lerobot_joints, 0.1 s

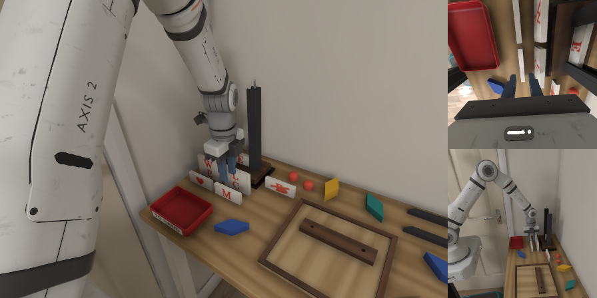R joints -15 37 108 0 34 -69, 559 135 96, 1 0 -100, 100 -10 1, 26. Torso joints 536. Base. Camera 113 -180 526, 68 49 -54, 54 -84 -8
{"j1.pos": -15.2, "j2.pos": 37.3, "j3.pos": 107.8, "j4.pos": -0.2, "j5.pos": 34.5, "j6.pos": -69.0, "grip.pos": 24, "t1.pos": 535.7, "forward.pos": 0.0, "left.pos": 0.0, "turn_left.pos": 0.0}

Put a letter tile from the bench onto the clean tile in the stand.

{"j1.pos": -15.0, "j2.pos": 38.9, "j3.pos": 107.8, "j4.pos": 0.1, "j5.pos": 33.2, "j6.pos": -69.4, "grip.pos": 24, "t1.pos": 535.8, "forward.pos": 0.1, "left.pos": 0.0, "turn_left.pos": 0.0}
